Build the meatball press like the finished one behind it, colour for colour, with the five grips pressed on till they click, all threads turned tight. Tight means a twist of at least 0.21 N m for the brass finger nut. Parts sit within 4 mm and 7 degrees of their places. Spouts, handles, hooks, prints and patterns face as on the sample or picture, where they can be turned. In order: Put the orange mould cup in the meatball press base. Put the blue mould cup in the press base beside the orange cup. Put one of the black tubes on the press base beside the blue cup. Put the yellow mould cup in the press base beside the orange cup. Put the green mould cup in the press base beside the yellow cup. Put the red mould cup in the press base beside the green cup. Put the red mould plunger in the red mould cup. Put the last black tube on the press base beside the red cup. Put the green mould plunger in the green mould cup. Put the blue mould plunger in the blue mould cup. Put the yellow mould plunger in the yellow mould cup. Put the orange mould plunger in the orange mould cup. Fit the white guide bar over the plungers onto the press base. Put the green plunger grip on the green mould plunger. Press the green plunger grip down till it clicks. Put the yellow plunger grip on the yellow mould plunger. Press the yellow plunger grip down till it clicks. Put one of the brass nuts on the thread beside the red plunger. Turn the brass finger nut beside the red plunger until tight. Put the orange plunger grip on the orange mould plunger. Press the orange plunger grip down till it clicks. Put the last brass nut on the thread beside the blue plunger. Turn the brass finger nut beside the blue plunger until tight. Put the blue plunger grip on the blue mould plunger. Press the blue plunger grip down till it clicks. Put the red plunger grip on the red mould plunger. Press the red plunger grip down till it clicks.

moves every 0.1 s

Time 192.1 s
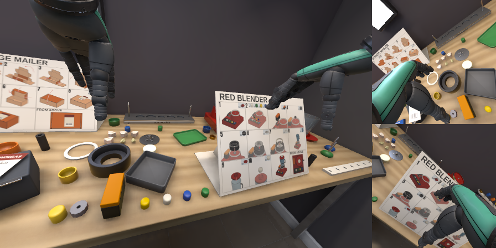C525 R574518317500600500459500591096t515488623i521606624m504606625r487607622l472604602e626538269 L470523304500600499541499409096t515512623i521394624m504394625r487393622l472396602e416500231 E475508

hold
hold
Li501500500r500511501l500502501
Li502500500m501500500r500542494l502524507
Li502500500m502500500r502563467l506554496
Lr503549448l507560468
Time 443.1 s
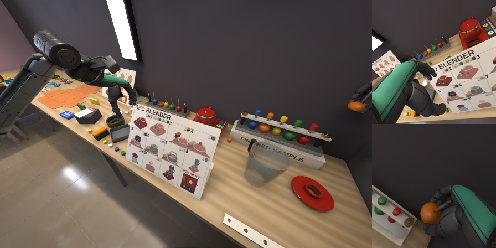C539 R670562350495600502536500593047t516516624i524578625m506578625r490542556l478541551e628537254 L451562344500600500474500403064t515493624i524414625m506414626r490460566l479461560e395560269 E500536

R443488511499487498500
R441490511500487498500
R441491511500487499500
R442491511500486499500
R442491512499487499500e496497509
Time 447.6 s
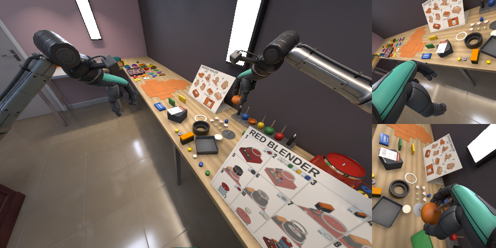C539 R561562363500600499500501600047t515516624i523578625m507578625r490543556l478542551e613541276 L451562344500600499474500403064t515493624i524414625m506414626r490460566l479461560e396559269 E500536

B509500510
B517502518
B524504527
B531505533
B536506538
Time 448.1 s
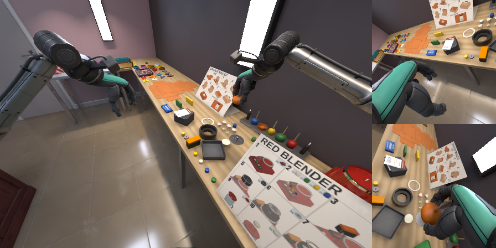C539 R561562364500600500500500600047t515516624i523578625m507578625r490543556l478542551e612541280 L450561344500600500474500403064t515493624i524414625m506414626r490460566l479461560e394560271 E500536

B539506541
B539506543
B538506542
B535506540
B531505535
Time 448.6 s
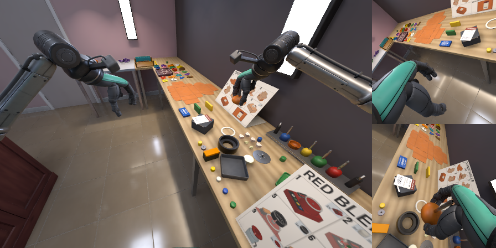C539 R561562363500600500500500600047t515516624i523578625m507578625r490543556l478542551e613541276 L451562344500600500474500403064t515493624i524414625m506414626r490460566l479461560e395559269 E500536

Rt502511499i500493499m499495499 B526504529
B519503521
B511501512
hold
hold
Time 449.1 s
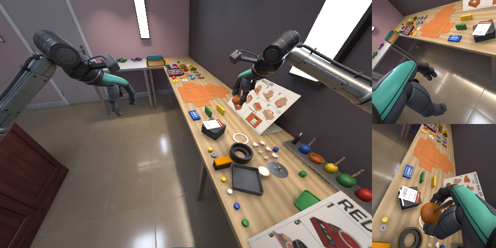C539 R561562363500600499500501600047t516516624i524578625m506578625r490543556l478542551e613541276 L451562344500600499474499403064t515493624i524414625m506414626r490460566l479461560e396559269 E500536

hold
hold
hold
hold
Rt500512499
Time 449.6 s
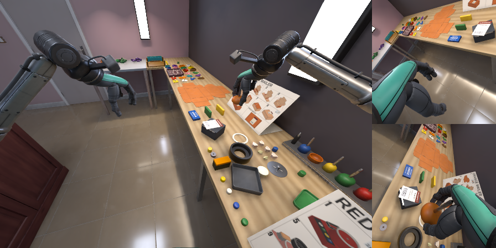C539 R561562363500600500500500600047t516516624i524578625m506578625r490543556l478542551e613541276 L451562344500600500474500403064t515493624i524414625m506414626r490460566l479461560e396559269 E500536

hold
hold
R511499497500502500500
R524500495500505501500
R540500493500508501500
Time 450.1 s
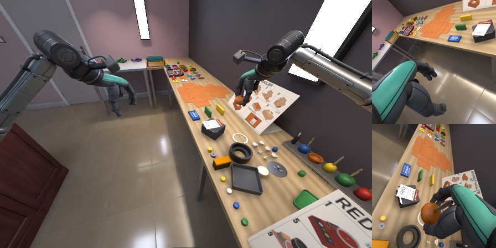C539 R566562363500600500503500600047t515516624i524578625m506578625r490543556l478542551e615541274 L451562344500600500474500403064t515493624i524414625m506414626r490460566l479461560e396559270 E500536

R550499491500509502500
R556499489500510502500
R557499488500511502500
R556500489500511501500
R556500490500511501500
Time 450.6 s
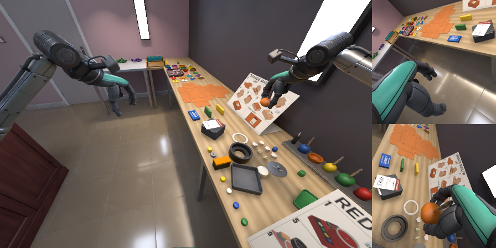C539 R592562358496600500521500598047t515516624i524578625m506578625r490543556l478542551e625541261 L451562344500600500474500403064t515493624i524414625m506414626r490460566l479461560e395560270 E500536

R556499490501511501500
R556499489501511501500
R556499489501511502500
R556500489500511502500
R557501489500512501500
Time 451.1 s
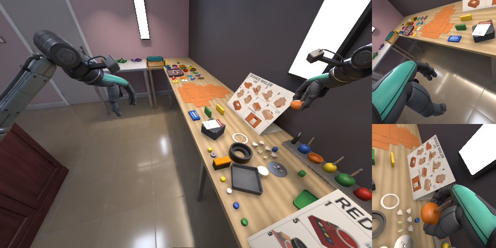C539 R620562352493600502539500592047t515516624i524578625m506578625r490543556l478542551e630540248 L451562344500600500474500403064t515493624i524414625m506414626r490460566l479461560e395560270 E500536

R555504490501511501500
R551516490501510501500
R545528491501509501500
R537540492501507500500
R531546494501506500500
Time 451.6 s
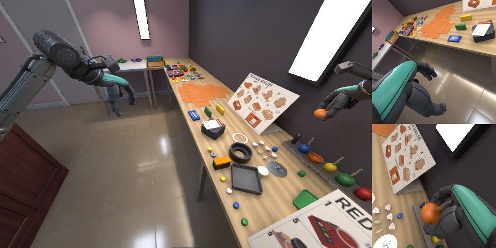C539 R644572347492600505553500585047t515516624i524578625m506578625r490543556l478542551e632540240 L451562344500600500474500403064t515493624i524414625m506414626r490460566l479461560e395560270 E500536

R527549495501506501500
R526550495500506501500
R527550494500505501500
R527550494501505500500
R527549495501506500500
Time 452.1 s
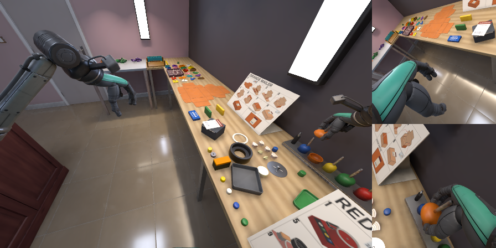C539 R656595345491599506560501580047t515516624i524578625m506578625r490543556l478542551e633542238 L451562344500600500474500403064t515493624i524414625m506414626r490460566l479461560e395559270 E500536

R526549495501506500500
R526548495501505501500e497509510
R525545495501505500500
R520535497501504500500
R514526497500503500500
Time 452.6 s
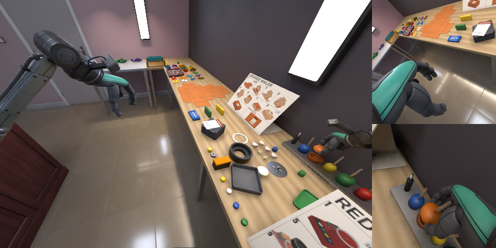C539 R670620342491599508567500574047t515516624i524578625m506578625r490543556l478542551e631547243 L451562344500600500474500403064t515493624i524414625m506414626r490460566l479461560e395560270 E500536

R507513498
R502504499
hold
hold
R500505500
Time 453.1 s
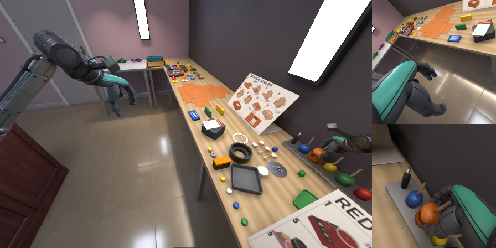C539 R672624342491599508568500573047t515516624i524578625m506578625r490543556l478542551e631549244 L451562344500600500474500403064t515493624i524414625m506414626r490460566l479461560e395559270 E500536

R501511499500501499500
R501513499
R500510500
R499505500
R500502500
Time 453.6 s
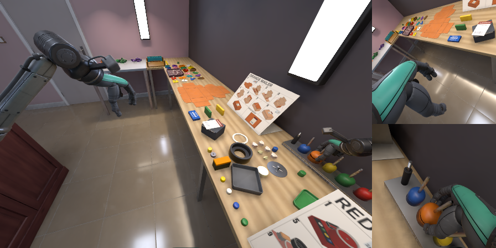C539 R672629342492599508569500573047t515516624i524578625m506578625r490543556l478542551e630551246 L451562344500600500474500403064t515493624i524414625m506414626r490460566l479461560e395560270 E500536

hold
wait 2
R500500500
R500501500
R500503500500499501500
R499503500
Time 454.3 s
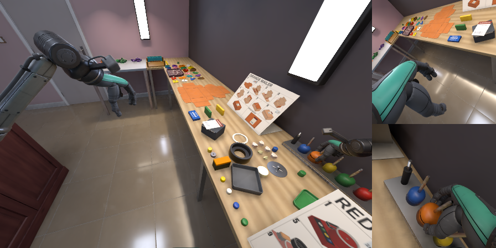C539 R672629342492599508569500573047t515516624i524578625m506578625r490543556l478542551e630551246 L451562344500600500474500403064t515493624i524414625m506414626r490460566l479461560e395560270 E500536

R499504500
R500504500
hold
hold
Rt500511499m501495499
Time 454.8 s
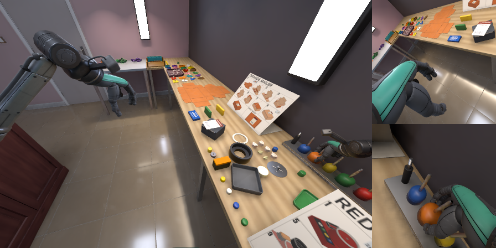C539 R672631342491599508568500573047t515516624i524578625m506578625r490543556l478542551e629552247 L451562344500600500474500403064t515493624i524414625m506414626r490460566l479461560e395560270 E500536

hold
hold
Rt500506499i500497500m500498499
Rt501500500i500501500m499500500
Rt500499500m499501500
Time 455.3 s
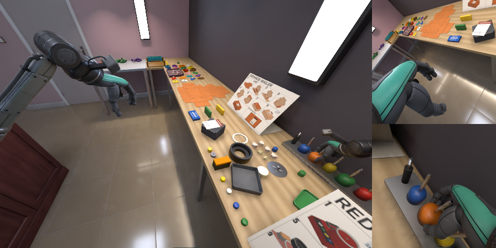C539 R672631342491599508568500573049t515514625i524579625m506579625r490543556l478542551e629552247 L451562344500600500474500403064t515493624i524414625m506414626r490460566l479461560e395560270 E500536

Rt500499500i500502500m500502500
Rt500498500i500502500m500502500
Rt500497500i500503500m500503500
Rt500494500i500505500m500505500r500499504l501498503
Rl500499503
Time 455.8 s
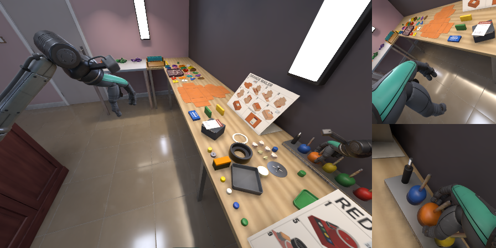C539 R672631342491599508568500573059t515509625i524584625m506584625r490542558l478541552e629552247 L451562344500600500474500403064t515493624i524414625m506414626r490460566l479461560e395560270 E500536

Rt500497500i500503500r500498507l501498506
Rl500499503
R499495499r500501503
R499486499r500500502l500500502
R500476500r500500502
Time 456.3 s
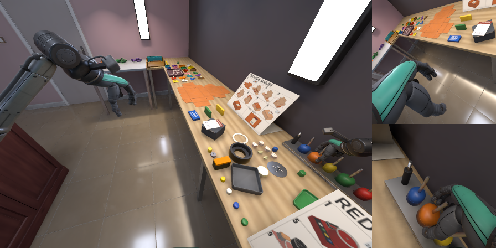C539 R672627342491599508568500573063t515507625i524585625m506585625r490541564l478540557e630551246 L451562344500600500474500403064t515493624i524414625m506414626r490460566l479461560e395560270 E500536

R500469500
R500467500r500499501l501500501
R500466500r500499501l501500501
R500470500
R500474500l500499501
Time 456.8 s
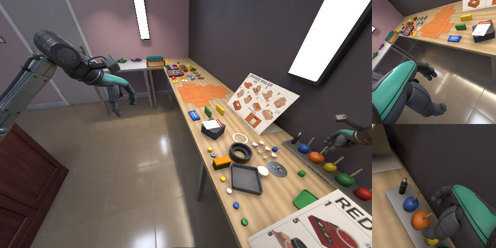C539 R672612342491599508568500573063t515507625i524585625m506585625r490540566l479540559e632546242 L451562344500600500474500403064t515493624i524414625m506414626r490460566l479461560e395559270 E500536

R500483500
R500491500
hold
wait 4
R499500501
hold
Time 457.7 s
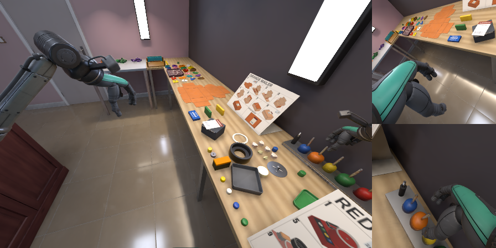C539 R672609342491599508568500573063t515507625i524585625m506585625r490540566l478539559e632545241 L451562344500600500474500403064t515493624i524414625m506414626r490460566l479461560e395560270 E500536

R500500500
hold
hold
R489494500500497499500
R477488500499494499500
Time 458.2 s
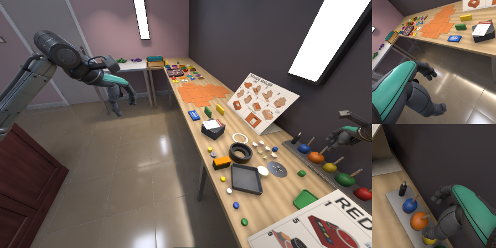C539 R671608342491599508567500574063t515507625i524585625m506585625r490540566l478539559e632544240 L451562344500600500474500403064t515493624i524414625m506414626r490460566l479461560e395560270 E500536

R463481501499491499500
R455477500499489499500
R449474501499487499500
R449473500499486499500
R448474501499486499500
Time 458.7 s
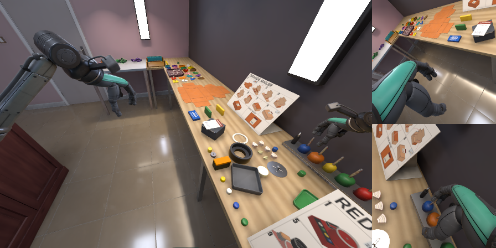C539 R649597342493600505552499585063t515507625i524585625m506585625r490540566l478539559e633540234 L451562344500600500474500403064t515493624i524414625m506414626r490460566l479461560e395559270 E500536

R448474501499486499500
R448473501499486499500
R448473501499486499500
R448473501499486499500
R448474501499487499500
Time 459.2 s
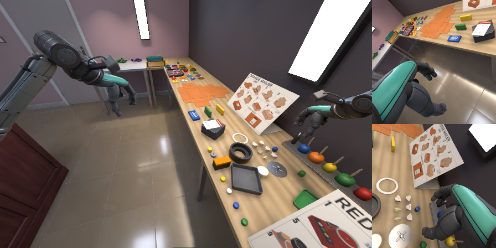C539 R624584343495600502531499595063t515507625i524585625m506585625r490540566l478539559e633539234 L451562344500600500474500403064t515493624i524414625m506414626r490460566l479461560e395559270 E500536

R449474500499487499500
R449474500500486499500
R449473501500486499500e497502519
R448474501500486499500e496500521
R448473501500487499500
